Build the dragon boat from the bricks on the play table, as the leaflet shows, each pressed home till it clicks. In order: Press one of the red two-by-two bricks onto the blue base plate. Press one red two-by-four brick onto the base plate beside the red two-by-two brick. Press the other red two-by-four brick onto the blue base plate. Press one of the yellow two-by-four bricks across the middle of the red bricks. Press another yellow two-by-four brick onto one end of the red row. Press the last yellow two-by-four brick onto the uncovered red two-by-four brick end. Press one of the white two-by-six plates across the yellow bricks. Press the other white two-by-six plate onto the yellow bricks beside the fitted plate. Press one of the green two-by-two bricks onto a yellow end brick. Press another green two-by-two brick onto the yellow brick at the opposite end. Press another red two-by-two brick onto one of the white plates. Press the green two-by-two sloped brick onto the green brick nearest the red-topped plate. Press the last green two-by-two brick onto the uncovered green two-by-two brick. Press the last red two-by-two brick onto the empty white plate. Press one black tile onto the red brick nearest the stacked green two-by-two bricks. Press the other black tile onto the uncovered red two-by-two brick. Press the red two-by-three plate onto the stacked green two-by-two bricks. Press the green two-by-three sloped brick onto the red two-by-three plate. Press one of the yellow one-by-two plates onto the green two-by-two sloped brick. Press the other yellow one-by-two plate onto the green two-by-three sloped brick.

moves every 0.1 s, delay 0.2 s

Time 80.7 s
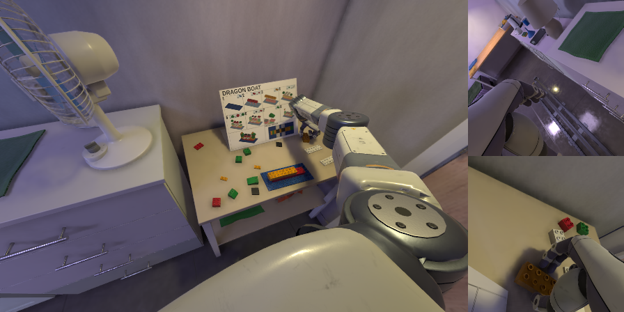C548 R601643416500600500600500492037t515521624i524573625m506572625r490541566l479539559e579571338 L414519259499600494600502504096t515512623i521394624m504394625r487393622l472396602e404481190 E471548

Rt500504500i500494500m500495500
Rt500501500i500494500m500495500
Rt500505499i499497499m500498499
Rt501515496i499494498m500495497r500500498l500500498
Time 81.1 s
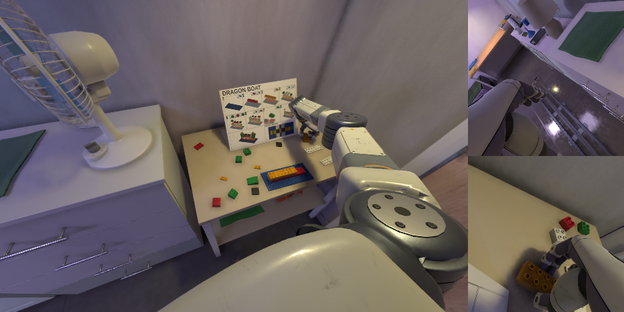C548 R601644416500600500600500492029t515523625i524567626m506567626r490541566l479539559e579571338 L414519259499600494600502504096t515512623i521394624m504394625r487393622l472396602e404481190 E471548

Rt502526493i498491497m500491496r500500497
Rt503526492i498488496m500490496l501500497
Rt503526492i498487496m500488496r500500497
Rr500500497l501501498
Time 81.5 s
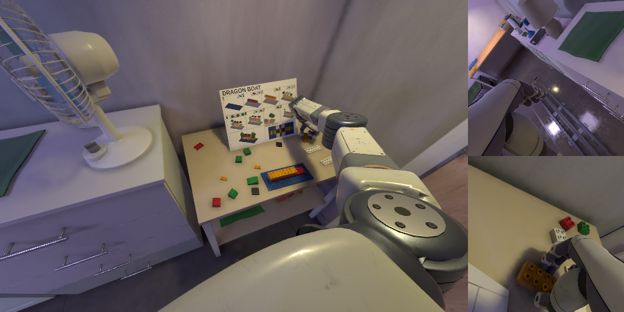C548 R601644416500600500600500492026t515525624i524566625m506567625r490540564l479539558e579571338 L414519259499600494600502504096t515512623i521394624m504394625r487393622l472396602e404481190 E471548

R500499500m499488496l500500498
R499495498500498500500r500500497l500500498
R498491495500495500500
R497491490500490500500r500501497l500501498
R495494484500485500500
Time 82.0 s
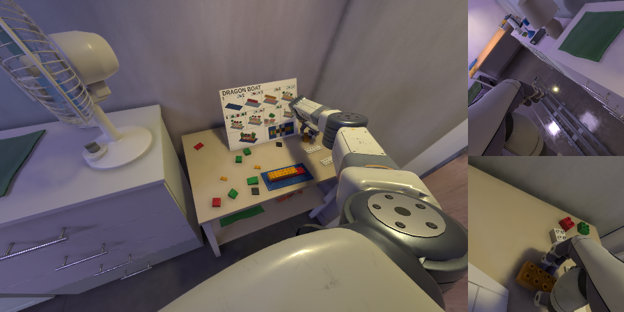C548 R601643416500600500600500493026t515525624i524566625m506566625r490540560l479540555e580571338 L414519259499600494600502504096t515512623i521394624m504394625r487393622l472396602e404481190 E471548

R493496479500481501500
R491496478500480501500r500501498l500501498
R491497478500479500500
R490497478500479500500
